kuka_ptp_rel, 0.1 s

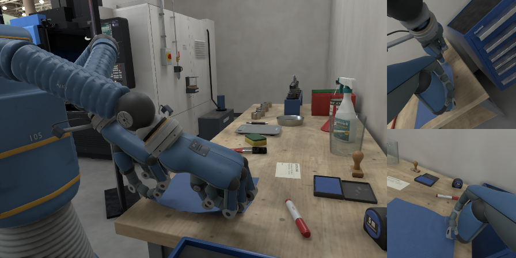R joints 113 2 11 48 2 -23 2, 1008 -160 30, 8 25 -97, 100 -1 8, 0, tips 30 62 176, 34 84 179, 11 70 103, -18 66 92. L joints 116 -13 53 67 -91 -61 79, 788 -153 31, 4 16 -99, -100 1 -4, 0, tips 29 -61 176, 33 -85 178, 11 -70 103, -18 -67 92. Torso joints 187. Camera 1174 -692 368, -40 88 -24, 91 40 -7

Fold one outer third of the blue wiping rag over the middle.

R: PTP_REL {A1 0.58, A2 -1.74, A3 -1.64, A4 -0.01, A5 -0.34, A6 -0.21, A7 1.68}
L: PTP_REL {A1 0.39, A2 2.45, A3 0.76, A4 2.40, A5 -1.01, A6 1.41, A7 1.30}
L: GRIP(0.3)
